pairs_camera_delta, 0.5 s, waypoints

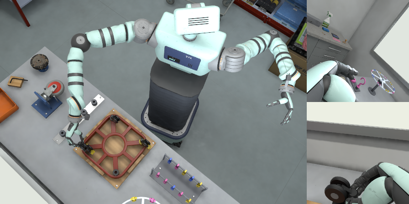R -356 200 1320, 38 76 52, -76 58 -29, 14, tips 13 24 104, 18 50 106, 4 51 105. L 551 54 1231, -80 60 -9, -60 -78 17, 81, tips 13 10 103, 18 -89 104, 3 -89 105. Base. Camera 2313, 4 -40 -92

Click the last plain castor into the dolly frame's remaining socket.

R: position x=+100 y=+66 z=-24 rotation rx=+0.2 ry=-0.5 rz=-0.2 grip=-14 thumb thumb_x=+0 thumb_y=+7 thumb_z=-1 index index_x=+0 index_y=-4 index_z=-1 middle middle_x=-1 middle_y=-3 middle_z=-2 | L: position x=+0 y=+0 z=+0 rotation rx=-0.1 ry=+0.1 rz=-0.1 | base forward=+0 left=+0 turn_left=+0.0
